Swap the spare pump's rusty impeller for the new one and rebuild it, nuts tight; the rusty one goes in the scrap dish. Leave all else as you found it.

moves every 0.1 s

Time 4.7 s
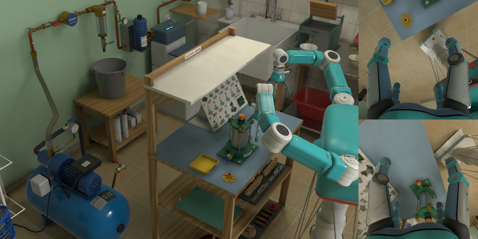C533 R633797775501600500471500404126t500427623i572500623m500572623r428500623e704755787 L592785662500600501529500596126t500573623i573500623m500427623r427500623e594744591

R501499500 L501499500
B498500503
B491500512
R502498499 L502498499 B483500525
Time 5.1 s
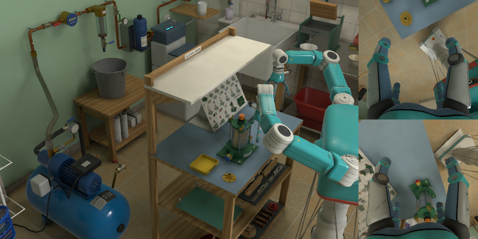C533 R632798774501600500473500404126t500427623i572500623m500572623r428500623e704755787 L593786660500600500527500596126t500573623i573500623m500427623r427500623e597744590

R503497498 L504497497 B475500537
B467500549
R500498499 B460501561
R500499499 B454501572
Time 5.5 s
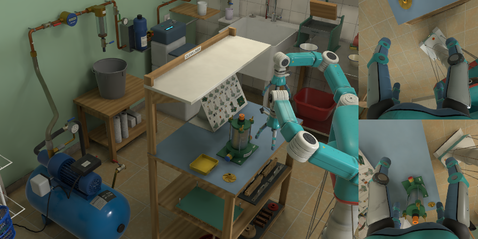C533 R633797763501600500485500401126t500427623i572500623m500572623r428500623e701755785 L608785645500600501515500599126t500573623i573500623m500427623r427500623e617744577

L502498499 B451501583
R501499499 B448502592
R499499499 L500499499 B446502601
B445503605
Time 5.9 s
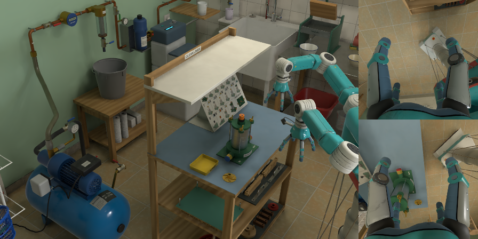C533 R633797745501600500505500400126t500427623i572500623m500572623r428500623e696755781 L632785625500600501495499600126t500573623i573500623m500427623r427500623e653744560

B447504602
B451506598
B455507594
B459508589
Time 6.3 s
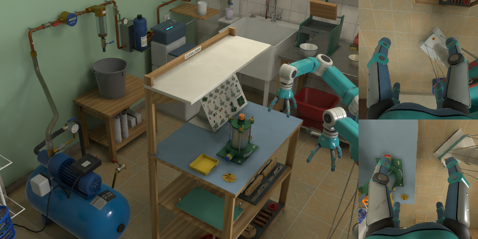C533 R634797727501600500524500403126t500427623i572500623m500572623r428500623e690755775 L657785609499600500476499597126t500573623i573500623m500427623r427500623e691744550

B466510579
R500499501 B473512566
R499500501 B481512555
L499499501 B489513543
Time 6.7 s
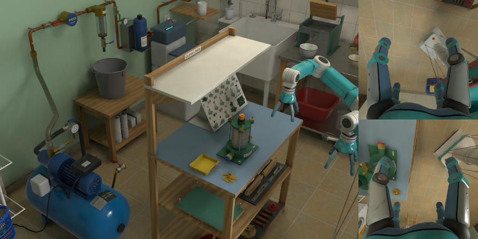C533 R635797717501600500535500406126t500427623i572500623m500572623r428500623e685755770 L671785602499600500465500594126t500573623i573500623m500427623r427500623e714744547

L498499500 B499514529
R499499500 B509515516
R499499501 L497500500 B520515498
B530514485
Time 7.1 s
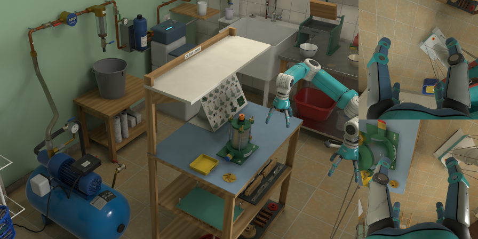C533 R623797704501600501542500409126t500427623i572500623m500572623r428500623e670755761 L668785592499600500458499591126t500573623i573500623m500427623r427500623e719744541

B538514484
B546513485
B553513486
B559512487
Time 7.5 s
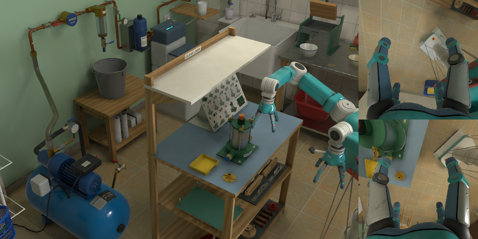C533 R605797694501600500544500410126t500427623i572500623m500572623r428500623e649755751 L652785583499600500456499590126t500573623i573500623m500427623r427500623e702744532

B563511488
R501499500 B566511488
B567510488
L501499500 B565509488
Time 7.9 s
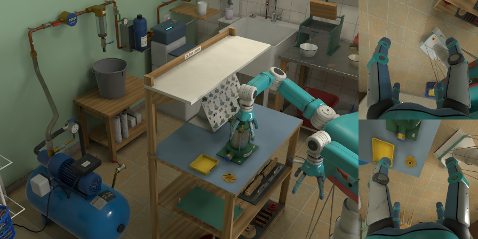C533 R574797675501600501547500412126t500427623i572500623m500572623r428500623e620755735 L624785566500600500453500588126t500573623i573500623m500427623r427500623e679744519

B563509487
B559508487
B553508486
B546507484
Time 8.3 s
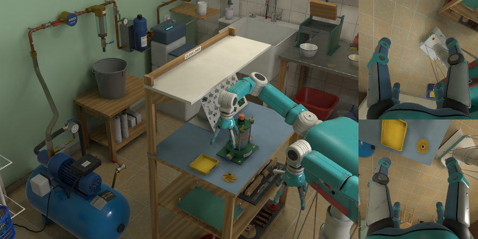C533 R553797662501600501549500413126t500427623i572500623m500572623r428500623e594755721 L606785553500600500451500587126t500573623i573500623m500427623r427500623e659744506

B538507483
B528507482
B517507480
B507507478
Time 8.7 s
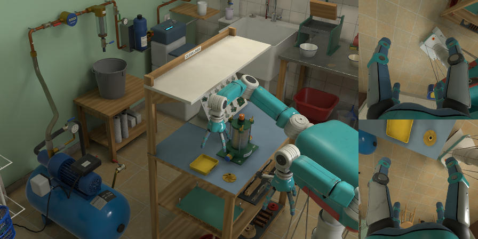C533 R541797655501600501549500413126t500427623i572500623m500572623r428500623e582755714 L593785547500600500452499588126t500573623i573500623m500427623r427500623e648744499

B501507479
B500505482
B501505476
R500499500 B501504466
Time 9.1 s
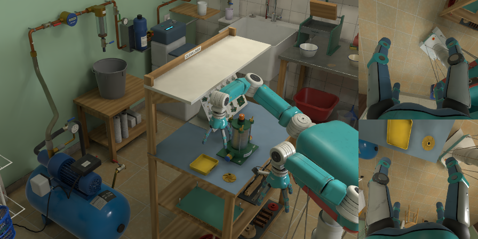C533 R544797663501600501543500410126t500427623i572500623m500572623r428500623e588755718 L590785551499600500457499590126t500573623i573500623m500427623r427500623e641744500

B502503456
L501498502 B504501450
R500499500 B505500443
B506498433
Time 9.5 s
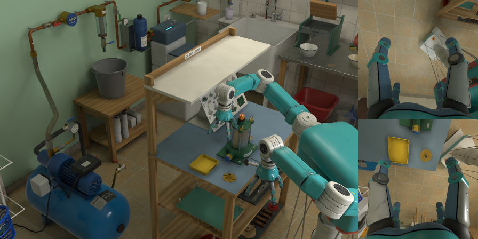C533 R553797680501600500529500404126t500427623i572500623m500572623r428500623e603755728 L581785563500600500471499596126t500573623i573500623m500427623r427500623e625744505

R501499502 L501499502 B508496428
B509494426
B510491425
B511489423
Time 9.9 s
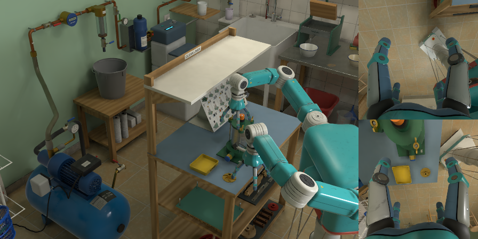C533 R572797706501600500504500400126t500427623i572500623m500572623r428500623e631755739 L570785586500600501496499600126t500573623i573500623m500427623r427500623e600744517

R501499501 B511486429
B511483438
B510480442
B510478445
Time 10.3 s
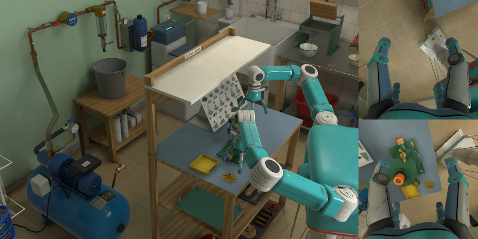C533 R593797723501600500482500402126t500427623i572500623m500572623r428500623e662755743 L564785607500600501518499598126t500573623i573500623m500427623r427500623e575744536

B509476449
B508473453
B506471459
R499499500 B505469465
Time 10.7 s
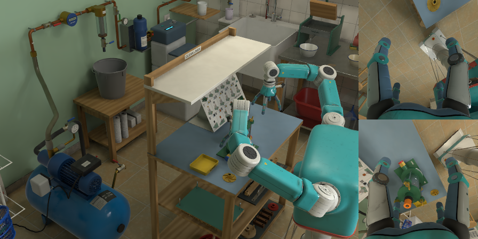C533 R616797737501600500461500408126t500427623i572500623m500572623r428500623e685755741 L562785629500600501539500592126t500573623i573500623m500427623r427500623e558744556

B504467473
B503465482
B501463491
B499462500
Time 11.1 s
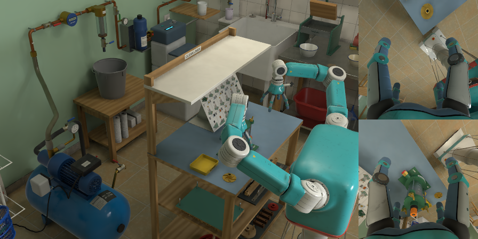C533 R625797741501600500453500412126t500427623i572500623m500572623r428500623e697755738 L562785639500600500548500588126t500573623i573500623m500427623r427500623e550744568

L500498498 B497461504
hold
hold
hold
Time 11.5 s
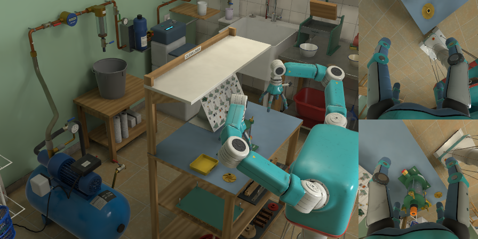C533 R623797741501600500454500411126t500427623i572500623m500572623r428500623e695755739 L561785638500600501547500588126t500573623i573500623m500427623r427500623e550744567

hold
hold
hold
R499499500
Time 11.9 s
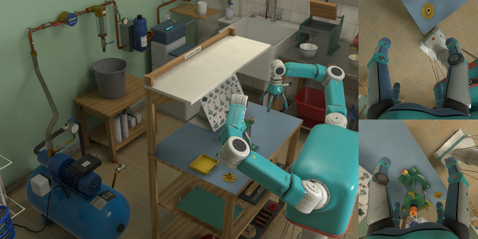C533 R623797741501600500454500411126t500427623i572500623m500572623r428500623e695755739 L561785638500600501547500589126t500573623i573500623m500427623r427500623e550744567

hold
hold
B501500500
B510500500
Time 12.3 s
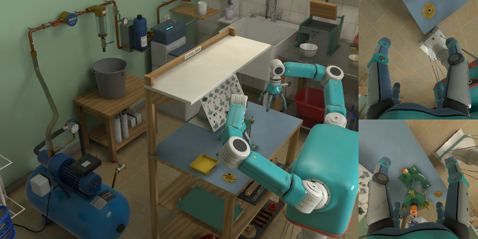C533 R620797741500600500455500410126t500427623i572500623m500572623r428500623e693755739 L560785636499600501545500589126t500573623i573500623m500427623r427500623e550744567

B521500495
B530499498
B532500515
B524500516
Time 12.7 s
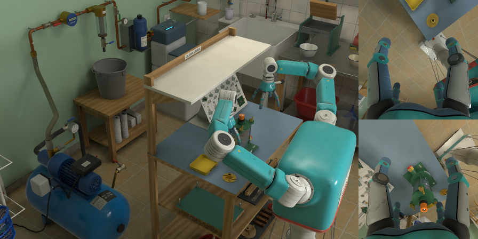C533 R612797749501600499452500412126t500427623i572500623m500572623r428500623e686755744 L548786647500600500548500588126t500573623i573500623m500427623r427500623e538744576

hold
hold
hold
hold
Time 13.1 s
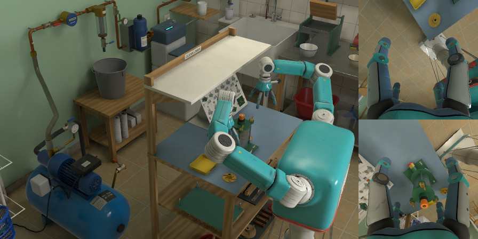C533 R609797748500600500454500411126t500427623i572500623m500572623r428500623e681755746 L548785645500600501546499589126t500573623i573500623m500427623r427500623e537744574

hold
hold
hold
L502499499 B500500500
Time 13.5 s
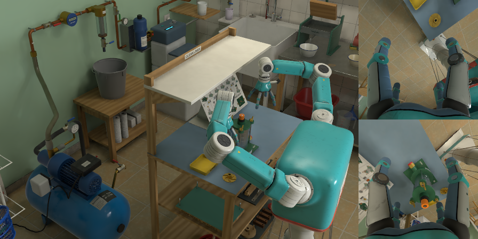C533 R609797748501600500454500411126t500427623i572500623m500572623r428500623e680755747 L548785645500600501546500589126t500573623i573500623m500427623r427500623e537744575

R500498500e499503500 L500503500e497511502
Re499507500 L499508500e495521503
Re498511500 L500512500e495525504
R501498499e497512500 L501513499e496525503
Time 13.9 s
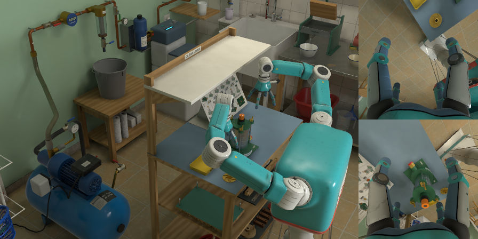C533 R609797749501600500454500411126t500427623i572500623m500572623r428500623e680757747 L547790645500600501546499589126t500573623i573500623m500427623r427500623e535751576

Re497512500 L501513499e496523503
R501499499e498510500 L501510499e497519503
Re499505500 L501504500e498513503
Le498508501
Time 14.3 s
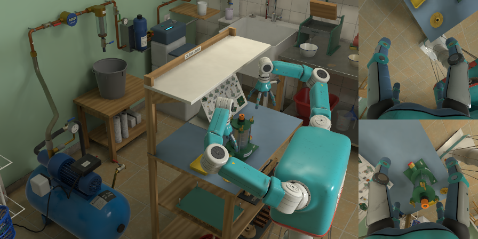C533 R609797748501600500454500411126t500427623i572500623m500572623r428500623e679761746 L547794645500600500546500589126t500573623i573500623m500427623r427500623e533759577

hold
hold
hold
R498500498500497500500t500508500i492500500m500492500r508500500 L496499491e498495490
R496500497500494500500t500512500i488500500m500488500r512500500 L491499481e496491478
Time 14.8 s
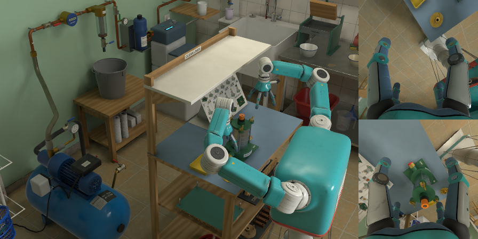C533 R608797748501600500455500411126t500429623i571500624m500571624r429500624e679761746 L546794644500600500546500589126t500573623i573500623m500427623r427500623e533759575

R493499494500489500500t500511500i489500500m500489500r511500500 L483498468e491496465
R490499492500485500500t500509499i490500499m500490499r510500499 L477498458e489500456
R488500490500483500500t500506500i490500500m500490500r510500500 L474499453e493495449
R488501490500482501500t500505500i489500500m500489500r511500500 L475499454e497495450
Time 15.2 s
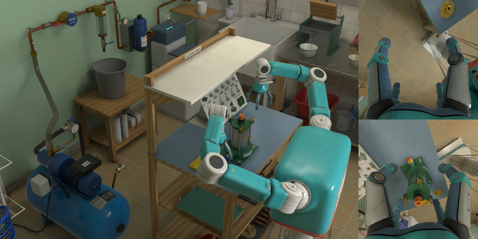C533 R604798745501600500474500403100t500443623i556500623m500556623r444500623e675761747 L538794627500600501546499589126t500573623i573500623m500427623r427500623e530757557

R489501491500482501500t500505500i488500500m500488500r512500500 L481498464
R489501491500483500500t500506500i489500500m500489500r511500500 L488499476
R488501492500483500500t500508500i489500500m500489500r511500500 L494499489
R488501491500482500500t500508500i495500500m500495500r505500500
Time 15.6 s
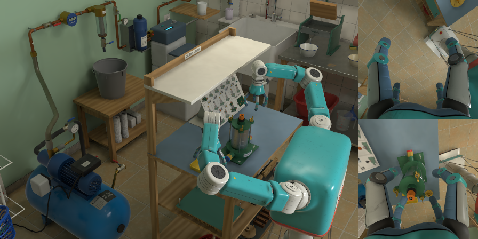C533 R599799741501600500501500400080t500450623i543500623m500543623r457500623e669762748 L532794616500600501546499589126t500573623i573500623m500427623r427500623e530757546

R488501491500482500500t500509500i495500500m500495500r505500500 L501498499
R488501491500482500500t500508500i496500500m500496500r504500500
R488500491500482501500t500502500i494500499m500494499r506500499
R489500491500483501500t500514497i476500493m500476493r524500493
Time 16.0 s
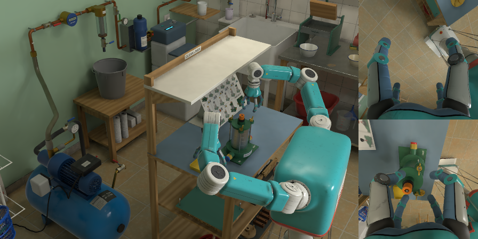C533 R593799737501600499528499404065t500459623i538500623m500538623r462500623e664762748 L532794616500600501546500589126t500573623i573500623m500427623r427500623e530757545

R489501491501482500500t500503499i496500499m500496499r504500499
R488501491501482500500t500516496i483500495m500483495r517500495
R488500491500483500500t500497501i511500503m500511503r489500503 L500499500
R489500491500484501500
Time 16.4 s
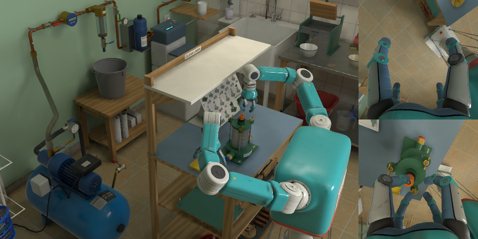C533 R588800733501600500552500415040t500470621i524500620m500524620r476500620e658763748 L532794616500600501546500589126t500573623i573500623m500427623r427500623e530757546

R492500493500488501500t500493502
R495500495500492500500
hold
R501499500500499500500
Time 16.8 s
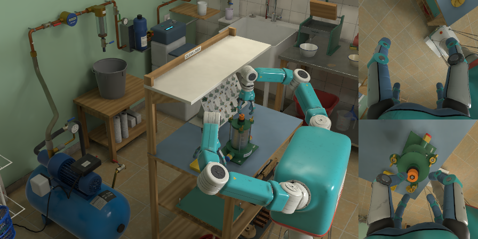C533 R585801731500600500563500423059t500463623i536500623m500536623r464500623e655763747 L532794616500600501546500589126t500573623i573500623m500427623r427500623e530757546

R501498500
hold
hold
hold
R502498499 L501498499
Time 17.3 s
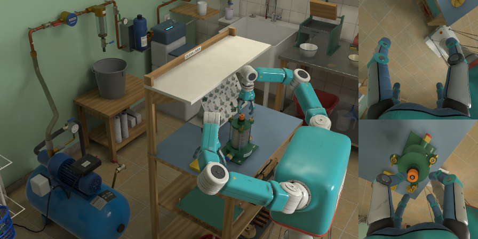C533 R585801731500600500563500423059t500463623i536500623m500536623r464500623e655763747 L532794616500600501546500589126t500573623i573500623m500427623r427500623e530757546

L502497499
hold
R501498500
hold
hold
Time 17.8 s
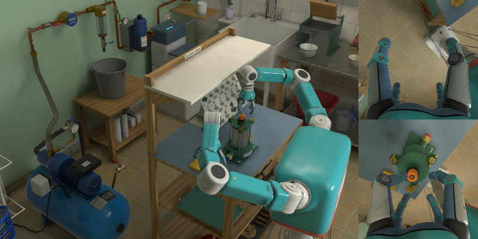C533 R586800731500600500563500423059t500463623i536500623m500536623r464500623e655763747 L532793616500600501546500589126t500573623i573500623m500427623r427500623e530757545

R499500495500504500500t500508500i491500500m500491500r509500500
R497502490500510500500t500512500i488500500m500488500r512500500
R493505482500520500500t500512500i488500500m500488500r512500500
R490508475500527500500t500512500i487500500m500487500r513500500
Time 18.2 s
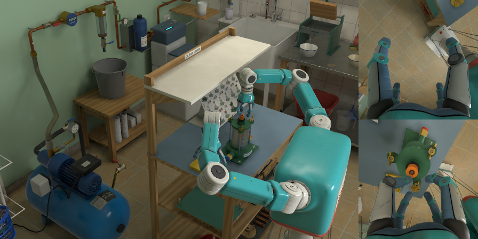C533 R583802726500600500545500411037t500475623i525500623m500525623r475500623e652763747 L532793616500600501546500589126t500573623i573500623m500427623r427500623e530757546

R490511474500529500500t500503499i494500498m500494498r506500498
R491514477500526501500t500514494i479500490m500479490r521500490
R495514486500516501500t500504500i496500500m500496500r504500500
R499513494500506500500t500511495i485500493m500485493r515500493e498501500
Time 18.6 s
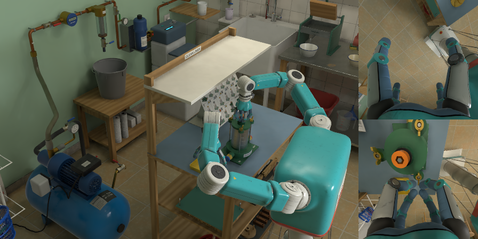C533 R580808718500600500517500401012t500486620i511500619m500511619r489500619e647764746 L532793616500600501546500589126t500573623i573500623m500427623r427500623e530757546

R500507498t500496503i506500504m500506504r494500504
R501501499t500504498i494500497m500494497r506500497
R501499500t500512493i483500489m500482489r517500489
Rt500500501i500500501m500500501r500500501
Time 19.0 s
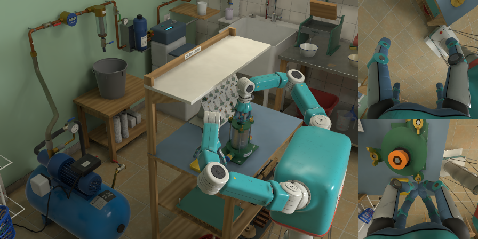C533 R580810717500600500516500401002t500492618i506500617m500507618r494500617e647764746 L532793616500600501546500589126t500573623i573500623m500427623r427500623e530757545

Rt500504498i492500496m500492496r508500496
Rt500492505i510500506m500509505r490500506
R501503499
R501511499
R501516499500499500500t500498501
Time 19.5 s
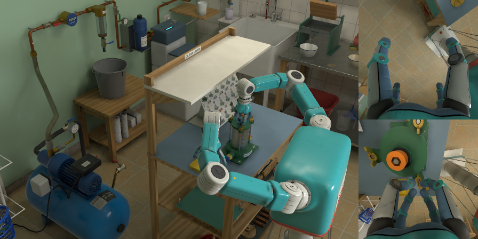C533 R580813717500600500516500401017t500484623i514500623m500515623r486500623e647765746 L532793616500600501546500589126t500573623i573500623m500427623r427500623e530757545

R501517499i502500500r498500500
R501512500m500501500
R501505500
hold
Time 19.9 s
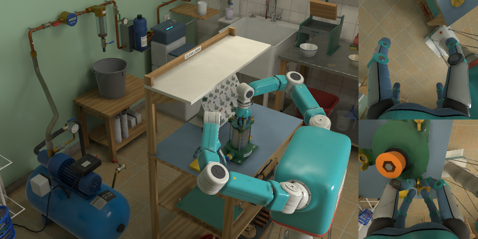C533 R581818717500600500517500401019t500484623i516500623m500516623r484500623e647767747 L532793616500600501546500589126t500573623i573500623m500427623r427500623e530757545

hold
hold
R501498499500478500500
R501498499500456500500
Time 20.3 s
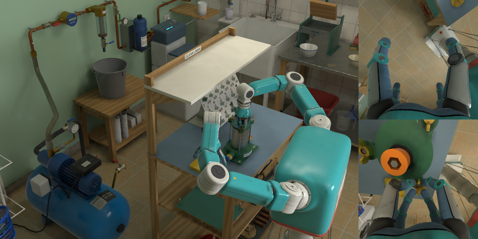C533 R581818717500600500539500408019t500484623i516500623m500516623r484500623e647767747 L532793616500600501546500589126t500573623i573500623m500427623r427500623e530757545

R501499500500448500500
R501499500500448500500
R501499499500447500500
R501499499500447500500e499502500
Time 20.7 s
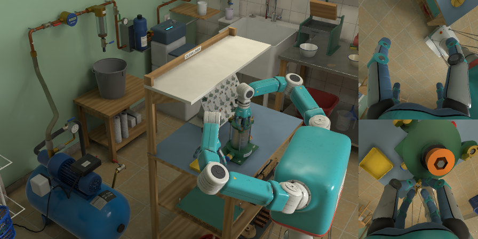C533 R580818717500600500592500461019t500484623i517500623m500516623r483500623e647770748 L532793616500600501546500589126t500573623i573500623m500427623r427500623e530757545

R501499499500446500500
R501498499501446500500
R501499500501447500500
R501499500500447500500
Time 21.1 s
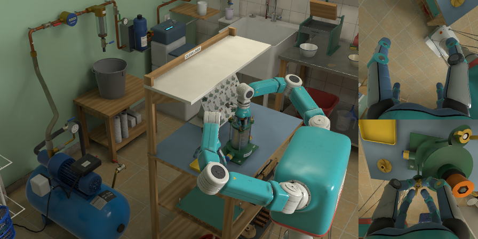C533 R580818717500600500592500539019t500484623i517500623m500516623r483500623e646772748 L532793616500600501546500589126t500573623i573500623m500427623r427500623e530757546

R502498500500447500500
R501499500500446500500
R501499500500447500500e499502500
R501499500500447500500
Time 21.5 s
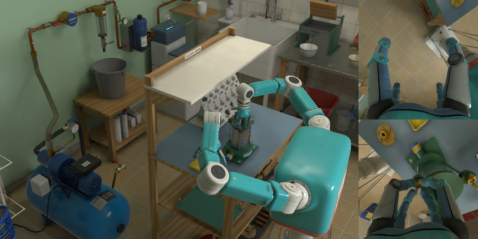C533 R580818717500600500536500593019t500484623i517500623m500516623r483500623e646773748 L532793616500600501546500589126t500573623i573500623m500427623r427500623e530757546

R501499500501447500500
R501499500501447500500
R501499500500447500500r501500501
R501499500500446500500i499500500
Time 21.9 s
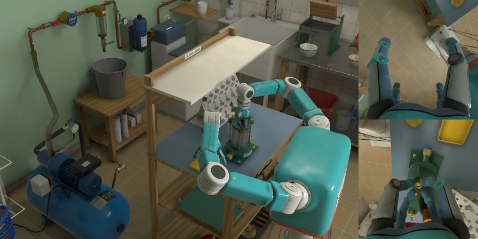C533 R581818717500600500459500591019t500484623i517500623m500516623r484500623e646776748 L532793616500600501546500589126t500573623i573500623m500427623r427500623e530757546

R501499500500447499500e499501500
R501499499501447499500
R501499499500447500500i498500500
R501499499500447500500r500500499
